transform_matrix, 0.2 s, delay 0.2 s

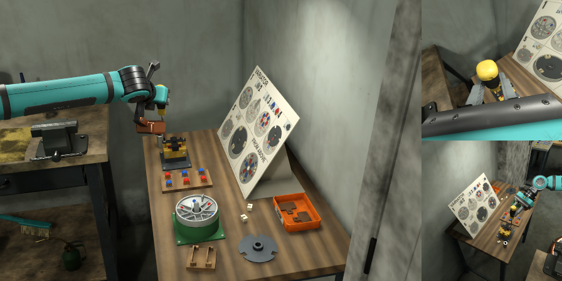R 529 455 235, 19 78 -59, 98 -22 2, 33. Camera 748 -791 826, -4 86 -51, 100 4 -2
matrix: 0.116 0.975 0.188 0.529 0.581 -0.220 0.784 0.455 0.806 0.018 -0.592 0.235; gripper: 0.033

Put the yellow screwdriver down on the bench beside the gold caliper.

matrix: 0.141 0.973 0.182 0.532 0.616 -0.230 0.754 0.461 0.775 0.006 -0.632 0.284; gripper: 0.023
